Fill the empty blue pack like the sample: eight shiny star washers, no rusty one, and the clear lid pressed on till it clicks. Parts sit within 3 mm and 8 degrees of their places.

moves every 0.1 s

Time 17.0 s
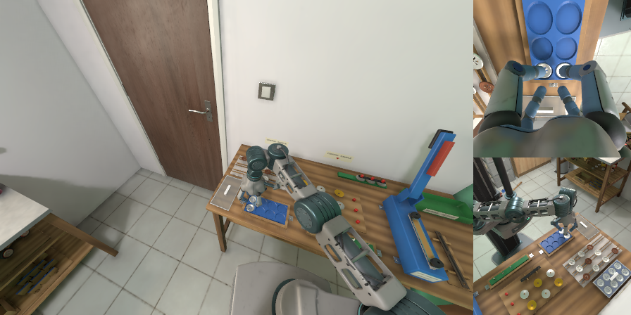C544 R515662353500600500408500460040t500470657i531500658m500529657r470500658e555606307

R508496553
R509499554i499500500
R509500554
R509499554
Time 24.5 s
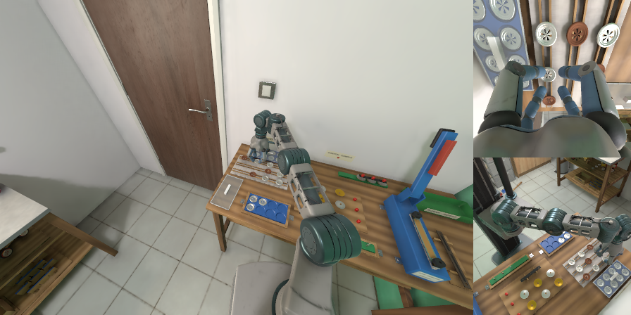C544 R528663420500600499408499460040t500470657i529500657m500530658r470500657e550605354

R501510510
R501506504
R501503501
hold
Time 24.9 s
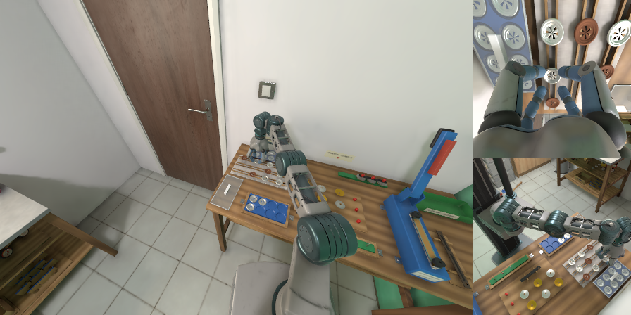C544 R528666422500600500408500460040t500470657i529500657m500530658r470500657e549609356

hold
hold
hold
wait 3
Re499501493
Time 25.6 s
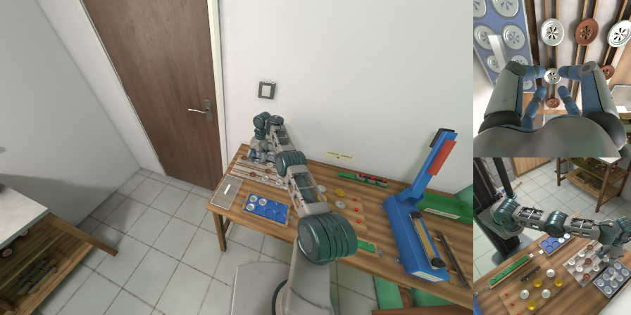C544 R528666422500600500408500460040t500470657i529500657m500530658r470500657e549609356

hold
hold
Re497502494
Re496502494
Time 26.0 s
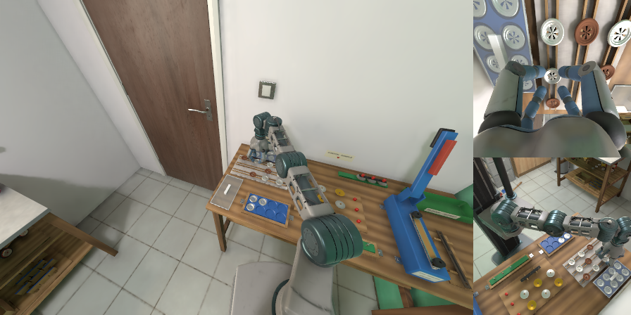C544 R528666422500600500408500460040t500470657i529500657m500530658r470500657e549609354

Re496501494
Re496501494
Re495500493
Re490469490
Re489458489
Re491464494
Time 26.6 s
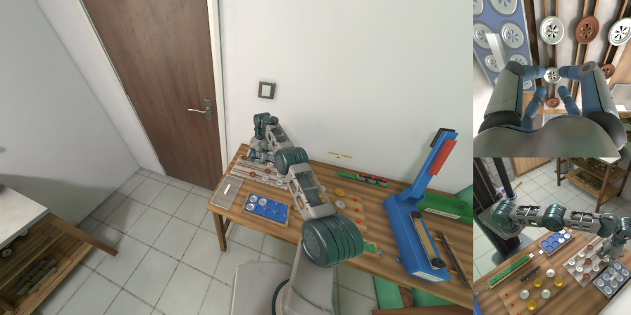C544 R528666422499600499408499460040t500470657i529500657m500530658r470500657e547600352

Re493474497
Re492476499
Re491478500
Rt500505500i496500500m500495500r505500500e490481500
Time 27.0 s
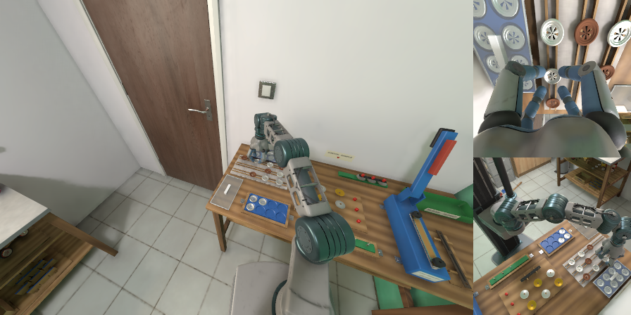C544 R528666422500600500408500460040t500470657i529500657m500530658r470500657e543590352

R500505499t500512500i488500500m500488500r512500500
R500510498t500512500i488500500m500488500r512500500
R501509499t500503499i496500498m500495498r504500498
Rt500503500i497500500m500496500r503500500
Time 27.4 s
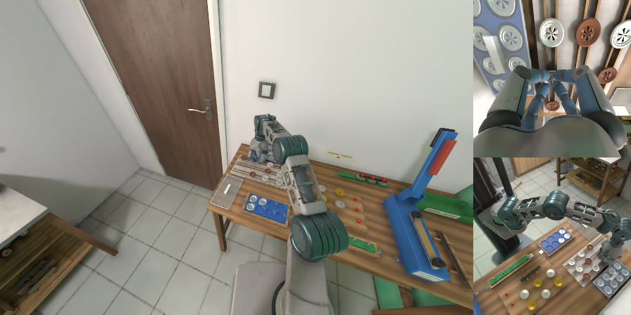C544 R528668421500600500408500460019t500481657i519500657m500519658r481500657e542588352

Rt500503499i496500498m500495498r504500498
Rt500507497i490500496m500489496r510500496
Rt500511495i485500493m500484492r516500493
hold
R501498500
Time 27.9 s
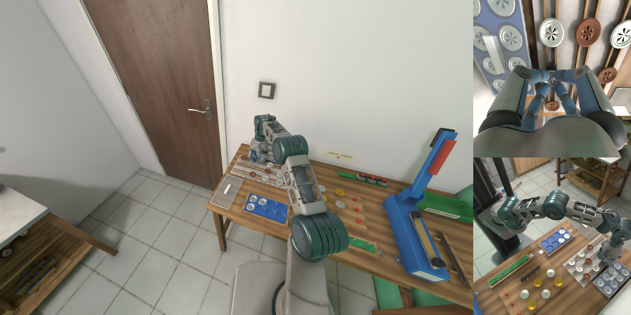C544 R528668421500600500408500460019t500481657i519500657m500519658r481500657e542588352

R500492498r515500492
R500485490
R499480479
R498482466
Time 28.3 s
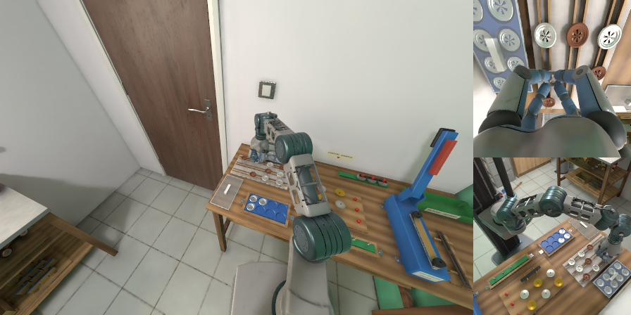C544 R528662417500600500408500460018t500482657i519500657m500519658r481500657e543581348

R498488455
R498494450
R498498449
R497500448
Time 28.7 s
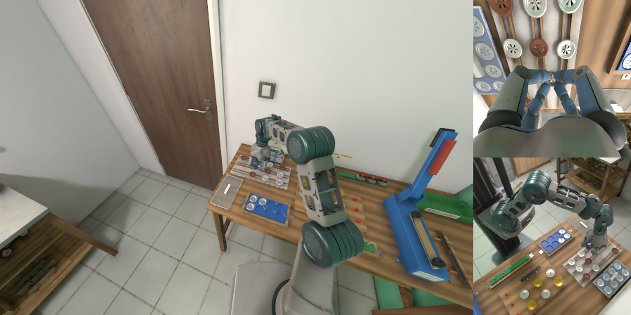C544 R527659397500600501408500460018t500482657i519500657m500519658r481500657e548567333

R497500448
R498500449
R498500449
R498500449
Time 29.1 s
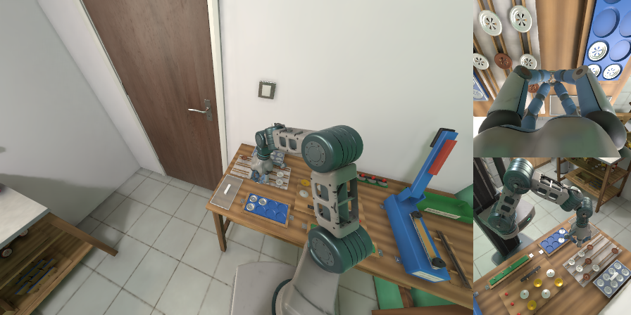C544 R526659375500600501408500460018t500482657i519500657m500519658r481500657e552557318

R497500449
R497501449
R497502449
R498506454
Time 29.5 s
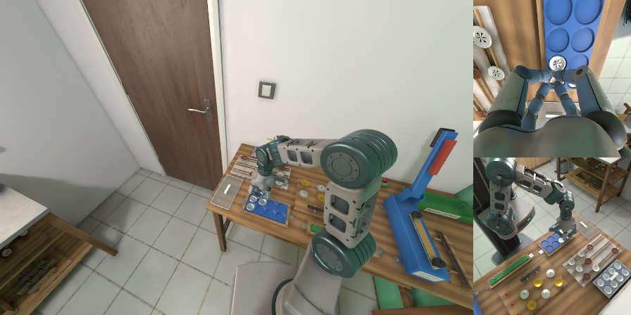C544 R525660353500600501408500460018t500482657i519500657m500519658r481500657e556551303

R498510460
R499514472
R499516484
R500513494
